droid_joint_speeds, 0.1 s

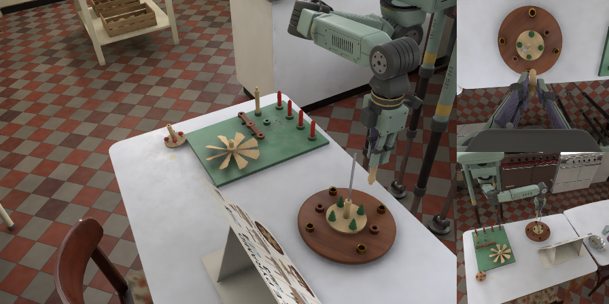R joints 7 111 -83 90 -68 96 -85, 619 346 214, 0 0 -100, -16 -99 0, 15. Torso joints 614. Base. Camera 1193 845 846, -30 -71 -64, -89 46 -9

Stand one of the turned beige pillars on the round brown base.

[-0.49, -0.22, -0.32, -0.52, -0.25, -0.15, -0.13, 0.93, -0.001, 0.000, 0.000, 0.00]
